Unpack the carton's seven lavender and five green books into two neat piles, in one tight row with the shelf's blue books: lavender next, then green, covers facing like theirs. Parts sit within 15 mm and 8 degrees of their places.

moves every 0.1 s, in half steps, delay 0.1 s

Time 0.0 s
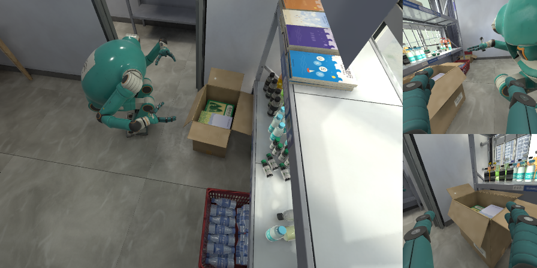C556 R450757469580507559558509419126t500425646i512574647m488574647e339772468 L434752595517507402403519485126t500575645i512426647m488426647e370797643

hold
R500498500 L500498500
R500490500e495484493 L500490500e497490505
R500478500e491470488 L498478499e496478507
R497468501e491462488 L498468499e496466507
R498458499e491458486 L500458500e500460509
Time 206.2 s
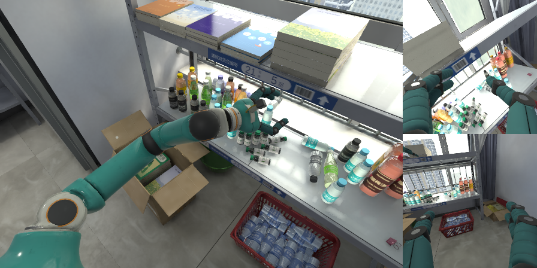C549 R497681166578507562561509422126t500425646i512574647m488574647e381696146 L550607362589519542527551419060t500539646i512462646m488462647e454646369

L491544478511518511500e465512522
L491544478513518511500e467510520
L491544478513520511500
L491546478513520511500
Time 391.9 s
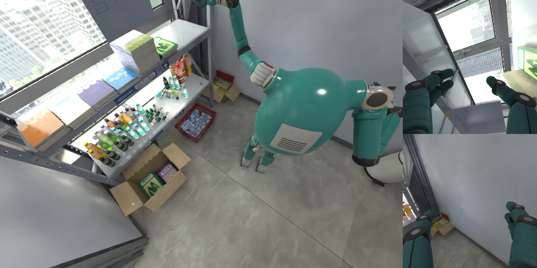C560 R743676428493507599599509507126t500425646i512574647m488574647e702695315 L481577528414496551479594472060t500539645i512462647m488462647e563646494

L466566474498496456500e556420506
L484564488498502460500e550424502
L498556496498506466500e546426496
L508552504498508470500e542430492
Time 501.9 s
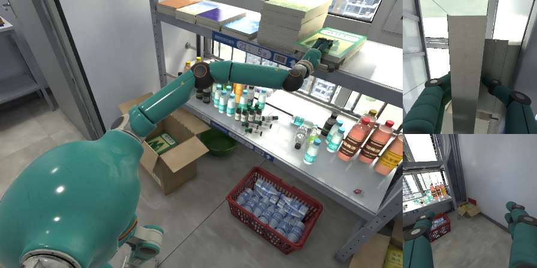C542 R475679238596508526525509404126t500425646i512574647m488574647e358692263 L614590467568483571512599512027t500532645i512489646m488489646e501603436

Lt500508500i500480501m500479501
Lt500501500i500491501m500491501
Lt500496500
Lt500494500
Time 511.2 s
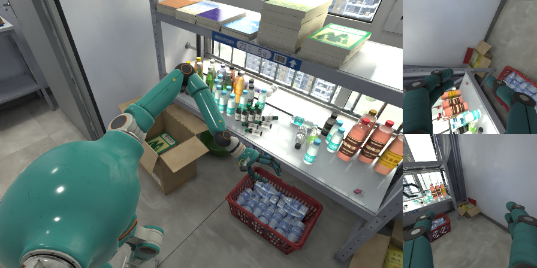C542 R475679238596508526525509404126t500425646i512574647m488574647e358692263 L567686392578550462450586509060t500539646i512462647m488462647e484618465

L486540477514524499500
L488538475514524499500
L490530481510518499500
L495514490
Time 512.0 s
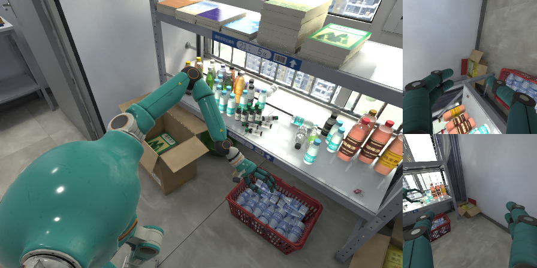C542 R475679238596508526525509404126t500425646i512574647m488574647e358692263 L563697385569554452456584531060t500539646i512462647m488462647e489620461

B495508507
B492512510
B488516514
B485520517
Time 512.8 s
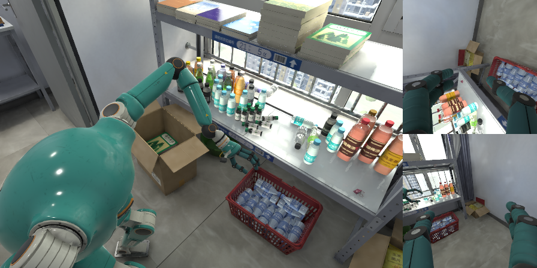C542 R475680260594508534533509406126t500425646i512574647m488574647e357692274 L551697415573554459453584526060t500539646i512462647m488462647e472620482

B476533529
B475535530
B474536531
B473536531
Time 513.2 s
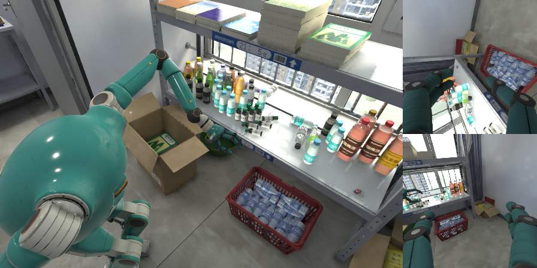C542 R474679283590508543542509410126t500425646i512574647m488574647e355692286 L535697444577554465451584522060t500539646i512462647m488462647e451620503

B473536532
B473536532
B474536531
B475535529
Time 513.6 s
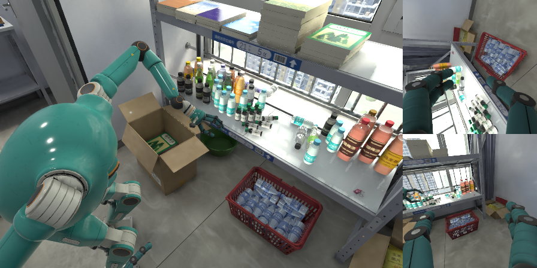C542 R471679307586508551550509414126t500425646i512574647m488574647e352692298 L515697473580554473449584517060t500539646i512462647m488462647e426620524

B476532528
B478530526
B480528524
B482525522
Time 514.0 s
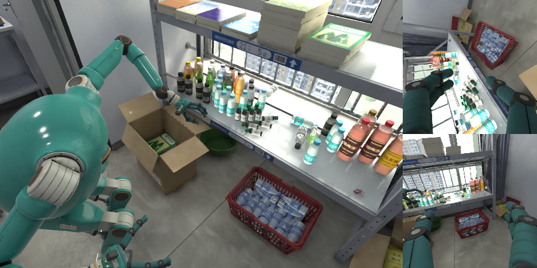C542 R465679328581508558557509419126t500425646i512574647m488574647e348692309 L496697497582554480448584513060t500539646i512462647m488462647e402620541

B484522519
B487519516
B490515512
B492510509
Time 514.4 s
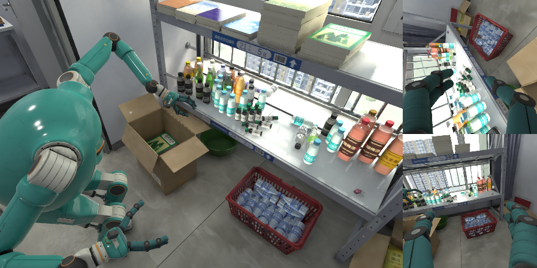C542 R461679342578508563562509422126t500425646i512574647m488574647e345692317 L482697512583554484447584510060t500539646i512462647m488462647e385620551

B495506506
hold
hold
hold
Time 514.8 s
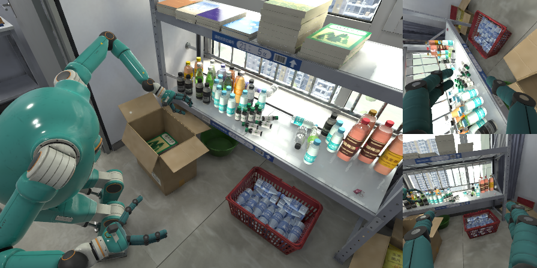C542 R460679345577508564563509423126t500425646i512574647m488574647e343692319 L479697516583554486447584509060t500539646i512462647m488462647e379620554

hold
hold
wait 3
L498502504
L497504508500498502500
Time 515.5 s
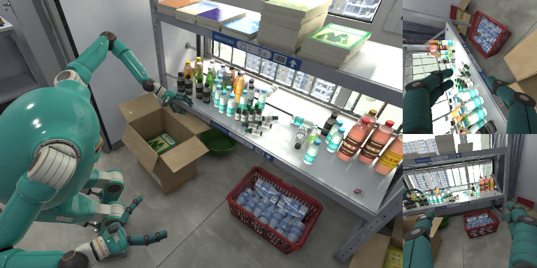C542 R460679345577508564563509423126t500425646i512574647m488574647e343692319 L479697516583554486447584509060t500539646i512462647m488462647e380620554

L493506515500496504500
L490508519502494504500
L486512527502492506500e496490498
L483516534502492506500e494488499
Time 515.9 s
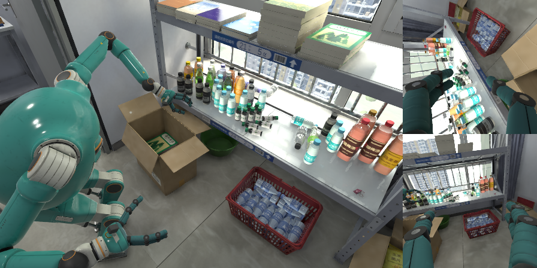C542 R460679345577508564563509423126t500425646i512574647m488574647e343692319 L477698519582556488445583508060t500539646i512462647m488462647e378620554

L481516538502490506500e494490499
L475518542503486508500e488490501
L472520547503486510500e486490501
L468522551503484510500e486490501
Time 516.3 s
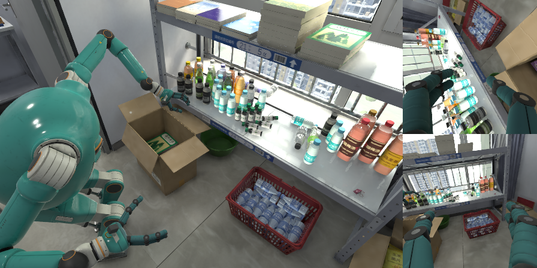C542 R460679345577508564563509423126t500425646i512574647m488574647e343692319 L472702528579561497439579504060t500539646i512462647m488462647e375617554

L466522555501482510500e484490501
L461524557501482512500e482492502
L457526558501480512500e482492502
L455526556499478512500e482492502
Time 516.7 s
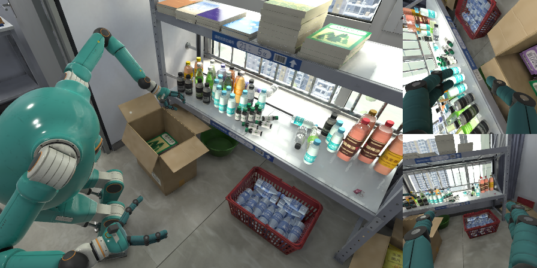C542 R460679345577508564563509423126t500425646i512574647m488574647e343692319 L464708540574567507433574496060t500539646i512462647m488462647e371615555

L451526556499478512500e482494502
L446528555499478512500e482496502
L442530551497476512500e482498502
L442530547497476512500e478500504
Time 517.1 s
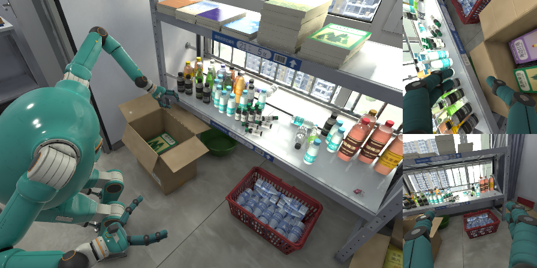C542 R460679345577508564563509423126t500425646i512574647m488574647e343692319 L454714551567573516429568486060t500539646i512462647m488462647e368614555

L441530541495476512500e480502504
L439534535495478512500e482504503
L440534529495478512500e484506503
L442532525495478512500e484506503
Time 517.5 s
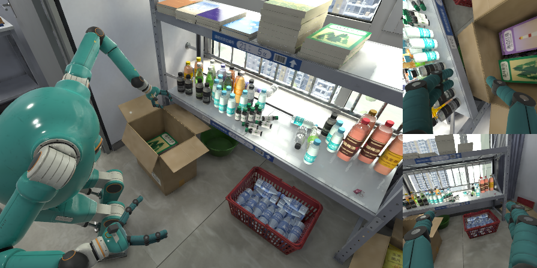C542 R460679345577508564563509423126t500425646i512574647m488574647e343692319 L441721560556579524426561470060t500539646i512462647m488462647e363615556

L443532519493480511500e484508503
L447532514493482511500e488508503
L451530510493484511500e488508503
L452528506493484511500e488508503
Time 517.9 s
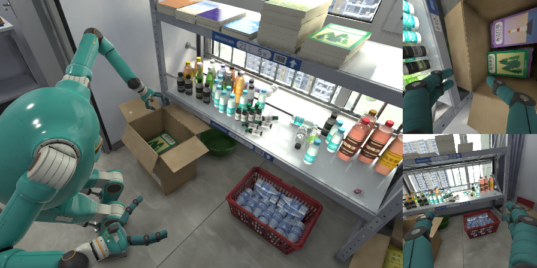C542 R460679345577508564563509423126t500425646i512574647m488574647e343692319 L428728564545585527427553456060t500539646i512462647m488462647e360617557

L458526502493486509500e492508503
L460524499495488508500e494508502
L466522497495488508500e496508502
L472518496495490506500e494508502
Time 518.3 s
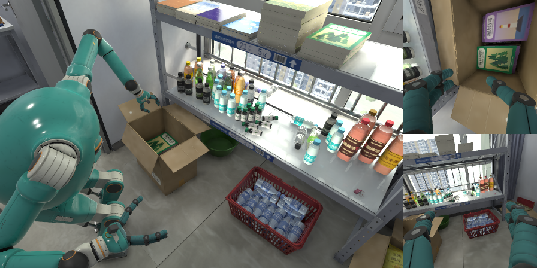C542 R460679345577508564563509423126t500425646i512574647m488574647e343692319 L418734565536589527429545446060t500539646i512462647m488462647e358618557

L476514498497492506500
L484510497496494504500
L486510497
L492506499498498502500
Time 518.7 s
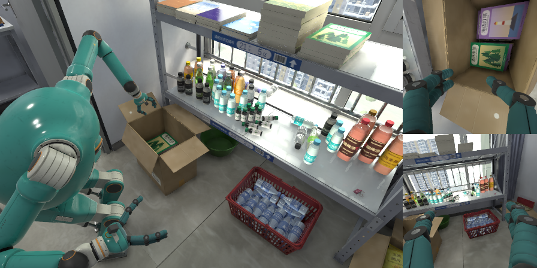C542 R460679345577508564563509423126t500425646i512574647m488574647e343692319 L413738564530592526431540440060t500539646i512462647m488462647e357620558

L496502498
hold
hold
L480540502498500504500t500502500i500498500m500498500
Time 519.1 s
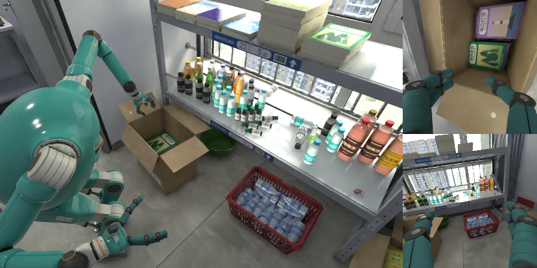C542 R460679345577508564563509423126t500425646i512574647m488574647e343692319 L412739564529592525431539439060t500539646i512462647m488462647e357620558

L464580503495500508500t500510500i500490500m500490500
L466594501493502507500t500518500i500482500m500482500
L476594502495502506500t500524500i500476500m500476500
Re502500500 L488596501496500504500t500521500i500479500m500479500e505588508
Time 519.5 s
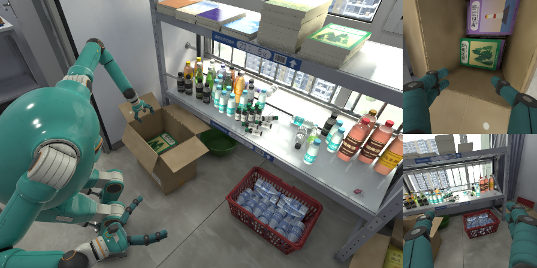C542 R460679345577508564563509423126t500425646i512574647m488574647e343692319 L405755564525594522429533438085t500552646i512450647m488450647e357631560

L498596500498500502500i500484499m500484499
L504594502498500502500t500508500i500491499m500491499
L500596502498500504500t500506499
L502596502498500502500
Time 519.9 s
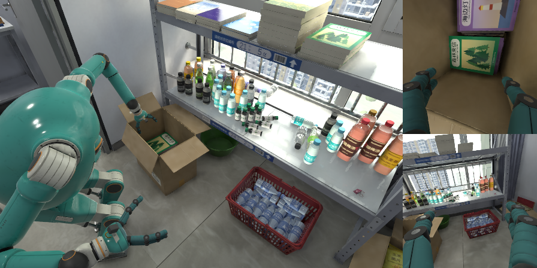C542 R460679345577508564563509423126t500425646i512574647m488574647e343692319 L405777564522595519428530437123t500570646i512430647m488430647e358651561

L502596500498500502500t500501500
L502594502
L502592502498500502500e528580470
L500584502e536572469
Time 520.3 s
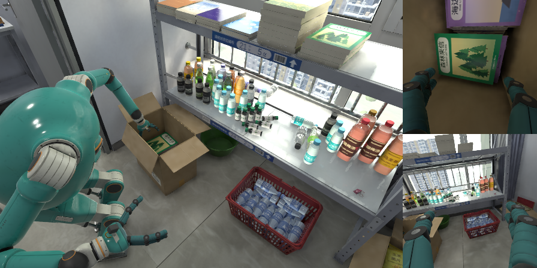C542 R460679345577508564563509423126t500425646i512574647m488574647e343692319 L405798564521596518427528437126t500572646i512429647m488429647e361671556

L504572502500500502500e529562467
L500550500500500502500
L500528500
L500514502
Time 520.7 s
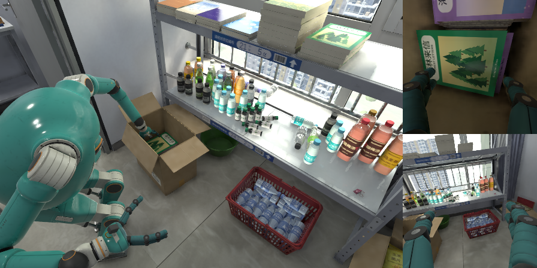C542 R460679345577508564563509423126t500425646i512574647m488574647e343692319 L405812565519597517427526437126t500572646i512429647m488429647e367684550

hold
hold
hold
Li500490497m500490497
Li500482492m500482492
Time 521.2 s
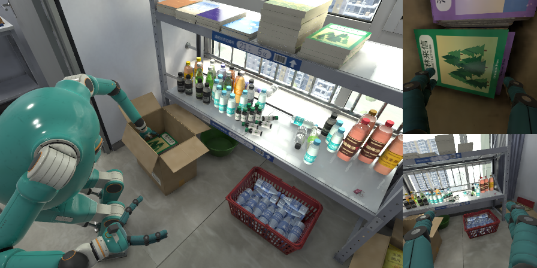C542 R460679345577508564563509423126t500425646i512574647m488574647e343692319 L405813565519597517427526437126t500572646i512429647m488429646e368686549

Li500480490m500480490
Li500481489m500481489
Li500485490m500486490
Li500488491m500489492
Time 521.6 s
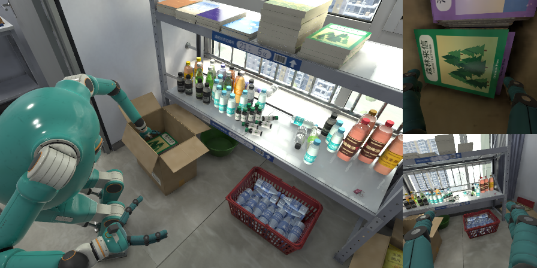C542 R460679345577508564563509423126t500425646i512574647m488574647e343692319 L405813565519597517427526437126t500572646i512406635m488406635e368686549

Lm500493494
hold
Lm500498498
hold
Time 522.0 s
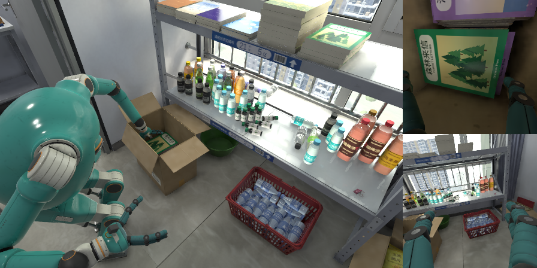C542 R460679345577508564563509423126t500425646i512574647m488574647e343692319 L405813565519597517427526437126t500572646i512397629m488397628e368686549

hold
L493518489494500504500
L486534479491500509500
L486538477491502511500
L484536479493502511500
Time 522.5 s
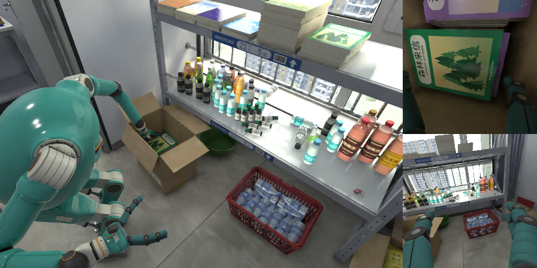C542 R460679345577508564563509423126t500425646i512574647m488574647e343692319 L403818562515598513426520436126t500572646i512397628m488397628e375689546

L491530487495500508500e562518469
L494526497
L498524502498498504500
L501522506
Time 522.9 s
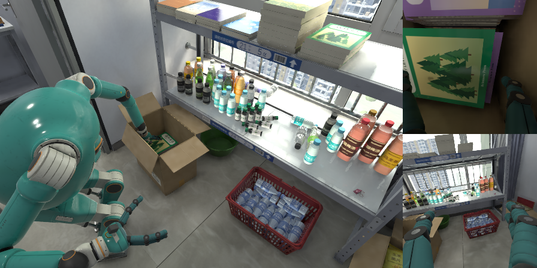C542 R460679345577508564563509423126t500425646i512574647m488574647e343692319 L402823559511599510425515436126t500568647i512397628m488397628e385692540

L507522507498500502500
L510522505
L512524501498502500500
L510528497498502500500
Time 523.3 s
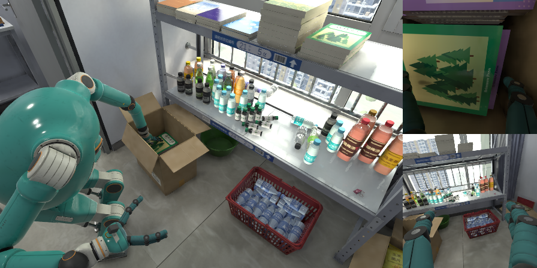C542 R460679345577508564563509423126t500425646i512574647m488574647e343692319 L403828560509599508425512435126t500572646i512397628m488397628e392700529

L506520498
L506506505504498498500
L515496515506498496500
L518494519507500493500
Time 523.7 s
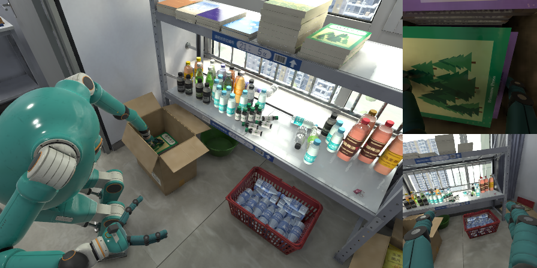C542 R460679345577508564563509423126t500425646i512574647m488574647e343692319 L403832560509599507424511436126t500573646i512397628m488397628e383709521

L524490522507500491500
L524488522507500491500e504494506
L515492517e509492509
Le506496505
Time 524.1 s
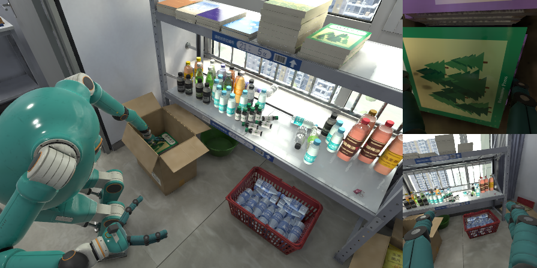C542 R460679345577508564563509423126t500425646i512574647m488574647e343692319 L407831563513598511425517436126t500579643i512397628m488397628e383710521

hold
hold
hold
L493488515504500500500
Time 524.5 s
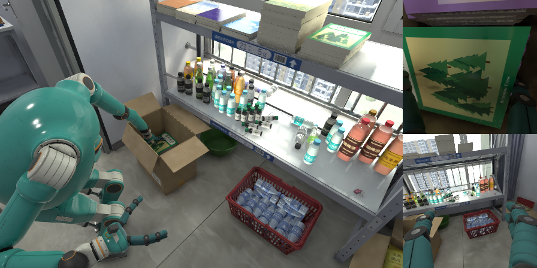C542 R460679345577508564563509423126t500425646i512574647m488574647e343692319 L407831563514598512425518436126t500579643i512397628m488397628e383709521

L486478505502500500500
L489476491500500502500
L497476484498500502500
L501484488
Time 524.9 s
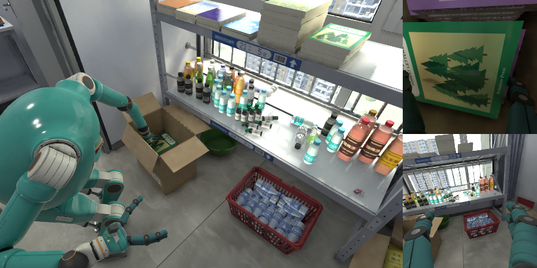C542 R460679345577508564563509423126t500425646i512574647m488574647e343692319 L405828564514598513425519436126t500574645i512397628m488397628e388700532

hold
hold
hold
Lt500499500i500528517m500528517
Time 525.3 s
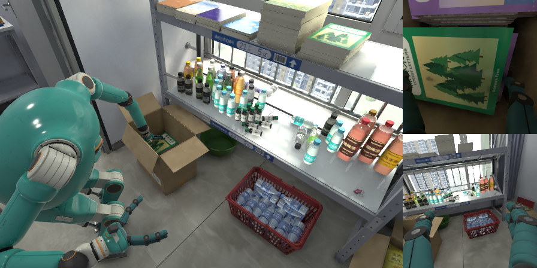C542 R460679345577508564563509423126t500425646i512574647m488574647e343692319 L406826562513598512425518436126t500572646i512397628m488397628e388696536

Lt500498500i500534518m500534519
hold
Lt500498500i500515505m500516506
Li500508502m500508502
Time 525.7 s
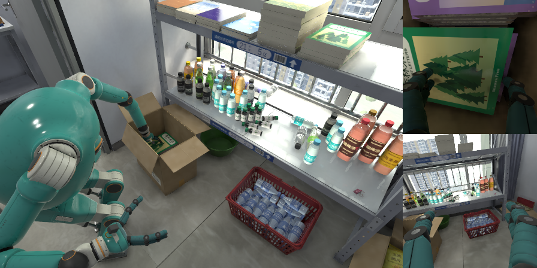C542 R460679345577508564563509423126t500425646i512574647m488574647e343692319 L406826562513598512425518436123t500570646i512429646m488429646e388696536

Lt500499500m500505500
Lt500499500i500503500
Lt500498500
Lt500495502i500505501m500504501
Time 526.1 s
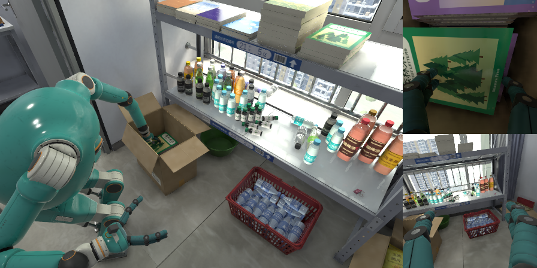C542 R460679345577508564563509423126t500425646i512574647m488574647e343692319 L406826562513598512425518436117t500569646i512434647m488435647e388696536

Lt500499500i500499500m500499500
Lt500500499i500499500m500499500
hold
hold
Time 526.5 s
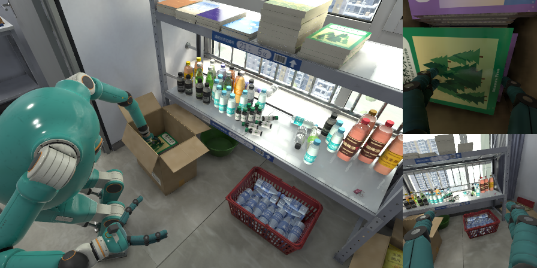C542 R460679345577508564563509423126t500425646i512574647m488574647e343692319 L406826562513598512425518436115t500567646i512435647m488435647e388696536

L509510509504500496500
L520516518507500491500
L528510520509502489500
L530504522511502487500t500494503
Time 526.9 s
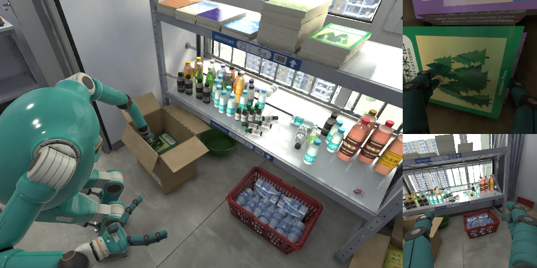C542 R460679345577508564563509423126t500425646i512574647m488574647e343692319 L408827564516598515426522436123t500575642i512435647m488434647e387699533

L524504518t500487505
L517506513505500492500t500481507
L515504511t500476508
L515502511t500473509
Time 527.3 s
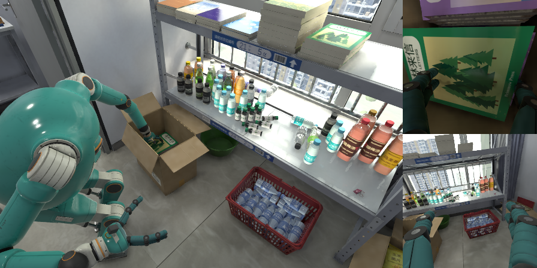C542 R460680345577508564563509423126t500425646i512574647m488574647e343692319 L409826566519597517426525437126t500582640i512435647m488434647e385700533

L517502513t500471509
L519502512t500469509
Lt500467508
Lt500465508
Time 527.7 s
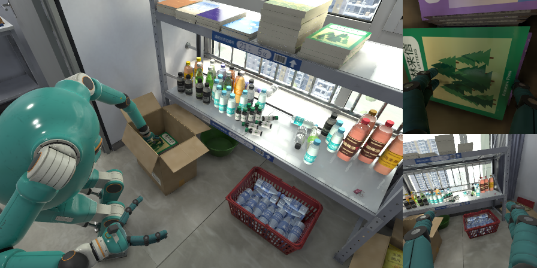C542 R460679345577508564563509423126t500425646i512574647m488574647e343692319 L408826565519597516426525437126t500579642i512435647m488434647e384699535

L521502516t500464507
L519494516507500491500t500463507
L523484516509500489500t500462506
L528482520509500489500t500464505
